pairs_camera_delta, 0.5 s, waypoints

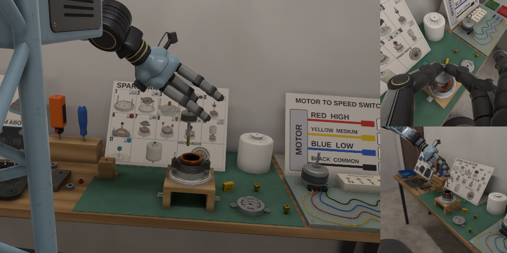R -7 -75 875, 60 51 61, 59 24 -77, 2, tips 0 -14 175, 30 95 176, 0 11 178, -30 95 176. Base. Camera 1285, 6 -95 -32

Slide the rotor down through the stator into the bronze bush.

position x=+13 y=+48 z=+10 rotation rx=+0.0 ry=+0.3 rz=+0.0 grip=-2 thumb thumb_x=+0 thumb_y=+13 thumb_z=-6 index index_x=+0 index_y=+0 index_z=+0 middle middle_x=+0 middle_y=-20 middle_z=-10 ring ring_x=+0 ring_y=+0 ring_z=+0
